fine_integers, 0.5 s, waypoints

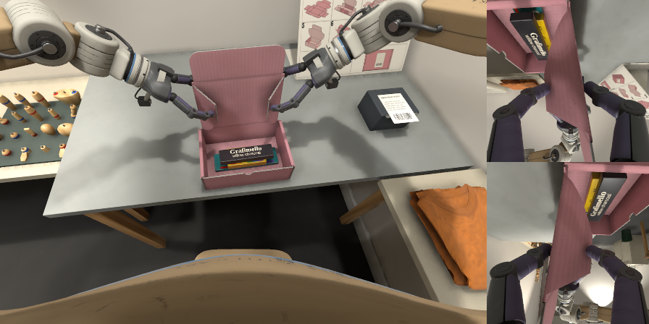R 496 -74 176, -10 76 -64, -99 -13 0, 43, tips 0 -28 146, 0 31 147. L 475 86 177, 10 -76 -64, 99 13 0, 43, tips 0 28 146, 0 -31 146. Base. Head 0 60. Camera 88 0 565, 50 0 -87, 0 -100 0
49615,-7450,17647,-18280,16046,8551,4293,0,-2825,14596,0,3127,14705,47456,8602,17655,15708,17956,-7310,4257,0,2822,14591,0,-3095,14641,0,0,0,1,10459

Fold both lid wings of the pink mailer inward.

50494,-6330,17562,-18275,16054,8545,2194,0,-1827,14401,0,2019,14398,48560,7770,17549,15693,17963,-7320,2476,0,1969,14504,0,-2209,14443,-3,-4,-4,3,10440
